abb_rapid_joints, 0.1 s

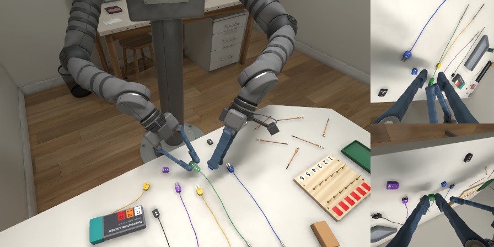R joints 48 20 -55 77 74 -60 29, 683 6 832, 43 57 -70, -52 79 32, 15. L joints 61 27 -65 73 88 -69 105, 703 77 855, 35 -44 -83, 63 -54 56, 26. Camera 1042 -61 1381, -69 10 -72, 14 99 -1
T_ROB_R: MoveAbsJ [48.2,20.2,-54.7,77.3,73.7,-59.7,29.3], vmax, fine, tool0;
T_ROB_R: g_MoveTo 14.9;
T_ROB_L: MoveAbsJ [60.9,26.7,-65.0,73.4,88.2,-68.9,105.2], vmax, fine, tool0;
T_ROB_L: g_MoveTo 26.4;

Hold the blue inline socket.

T_ROB_R: MoveAbsJ [50.8,19.1,-59.4,76.8,70.0,-63.9,22.1], vmax, fine, tool0;
T_ROB_R: g_MoveTo 8.1;
T_ROB_L: MoveAbsJ [65.8,22.4,-70.4,69.4,89.4,-80.8,110.4], vmax, fine, tool0;
